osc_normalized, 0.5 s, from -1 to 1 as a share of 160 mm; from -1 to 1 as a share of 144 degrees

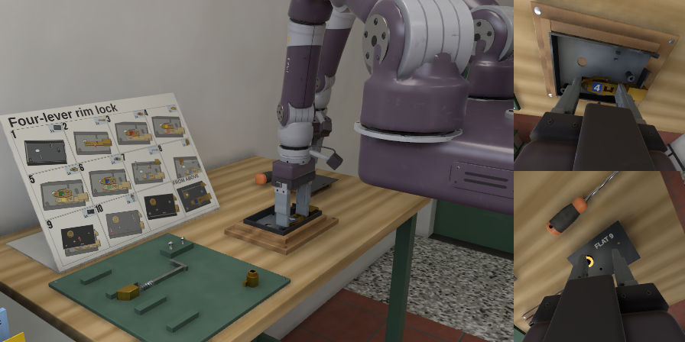R 514 -310 75, 21 -10 -97, -43 -90 0, 46. L 377 -48 29, 0 0 -100, -1 -100 0, 65. Base. Camera -158 789 424, 58 -76 -29, -79 -61 1

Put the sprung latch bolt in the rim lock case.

[0.000, 0.000, 0.000, 0.000, 0.000, 0.000, 0.02, -0.003, 0.002, 0.033, 0.001, 0.001, 0.000, -0.70, 0.000, 0.000, 0.000]
